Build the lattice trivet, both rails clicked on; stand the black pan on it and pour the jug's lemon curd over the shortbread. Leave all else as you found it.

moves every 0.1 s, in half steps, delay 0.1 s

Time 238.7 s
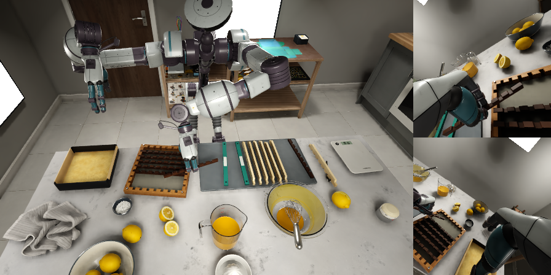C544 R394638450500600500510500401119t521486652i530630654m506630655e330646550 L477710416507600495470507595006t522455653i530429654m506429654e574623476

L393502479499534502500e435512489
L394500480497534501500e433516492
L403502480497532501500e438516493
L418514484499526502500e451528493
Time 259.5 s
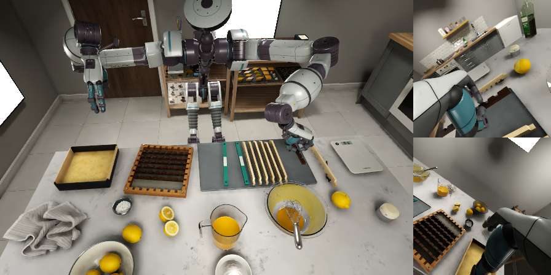C544 R393639450500600500510500401119t521486652i530630654m506630655e330646550 L605697430507600501401507490002t525458634i527427635m509444579e640619516

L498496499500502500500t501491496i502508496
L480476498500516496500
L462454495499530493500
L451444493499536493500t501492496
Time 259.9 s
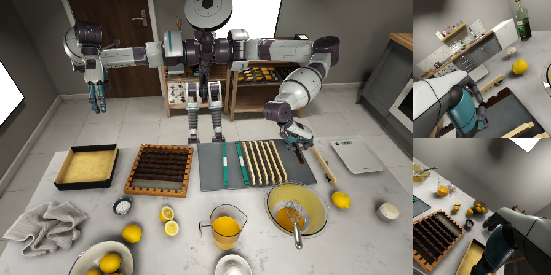C544 R394638450500600500510500401119t521486652i530630654m506630655e330646550 L603694430509600501400509498001t525458634i528427635m509444579e640618516

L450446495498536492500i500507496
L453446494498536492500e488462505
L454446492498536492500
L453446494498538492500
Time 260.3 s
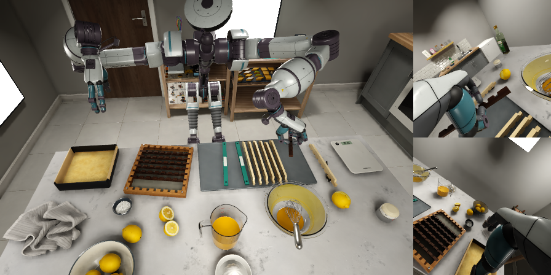C544 R394639450500600500510500401119t521486652i530630654m506630655e330646550 L592682428515599496404516524002t525458634i527427635m509444579e638611516

L452446496497538494500
L453446494497536494500e498468515
L455446495497536494500
L453446494494536494500
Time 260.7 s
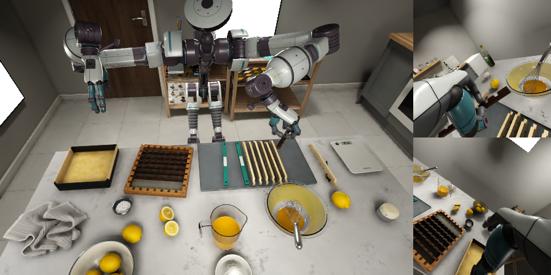C544 R394638450500600500510500401119t521486652i530630654m506630655e330646550 L582670427519598490415522549002t525458634i527427635m509444579e636604518

L453446494494538494500
L455446495494538494500e504476521
L456450496494536494500e507482520
L455456495493536496500e515508513
